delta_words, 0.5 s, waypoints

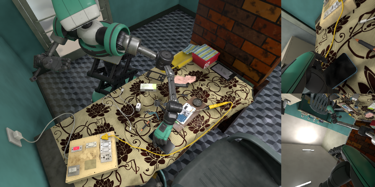R -438 522 573, 41 -80 -44, 86 51 -11, 96, tips 15 -12 123, 21 106 124, 4 106 125, -13 107 122, -28 104 102. L 53 913 336, 13 98 -16, 73 2 68, 56, tips 15 1 124, 15 -95 125, 6 -44 74, -10 -40 66, -21 -39 60. Camera 937, -6 81 58, 100 7 0

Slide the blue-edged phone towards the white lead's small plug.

R right 0 L down 10 tipaway 0 close 1t500500501i500500501m500500499r499500500l500500500
